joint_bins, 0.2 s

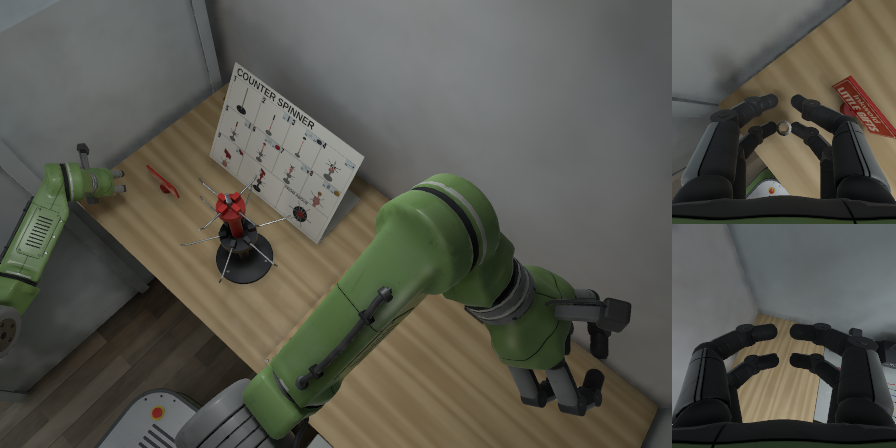R joints 15 40 80 21 84 129 -100, 565 -516 1485, 14 -81 -57, -98 -18 0, 11, tips 19 -14 130, 18 14 130, -18 14 131, -18 -14 131. L joints 22 -1 31 64 147 78 -89, 568 438 905, 38 33 -86, 68 -74 1, 13, tips 18 15 147, 18 -15 147, -18 -15 147, -18 16 147. Torso joints 847. Base. Camera 354 -302 1938, 40 17 -90, 54 -84 8

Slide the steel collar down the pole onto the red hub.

128 129 128 127 128 128 128 23 128 128 128 128 128 128 128 128 128 128 128 128 118 112 142 149 121 148 127 28 128 128 128 128 128 128 128 128 128 128 128 128 127 128 128 128
